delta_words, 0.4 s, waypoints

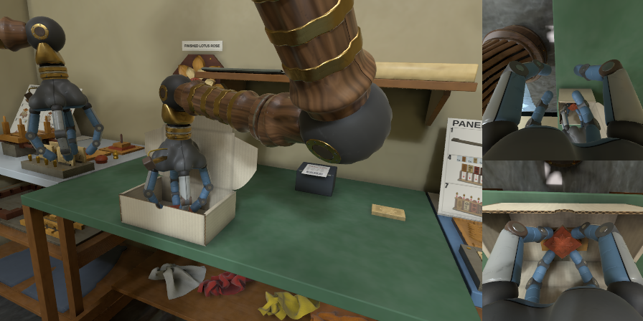R -141 324 683, 0 100 0, -38 0 92, 55, tips 0 -38 177, 37 0 177, 0 36 176, -37 -1 177. L -433 204 742, 13 99 -6, -37 10 92, 68, tips 0 44 179, 43 0 179, 0 -44 179, -43 0 178. Base. Camera 360, 1 27 96, 100 -4 0

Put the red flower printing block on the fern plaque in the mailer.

R down 4 away 1 tipaway 0 close 15t500501499i494502498m500495499r505502498 L right 0 close 1i500500500m500500500r500500500 B500500500
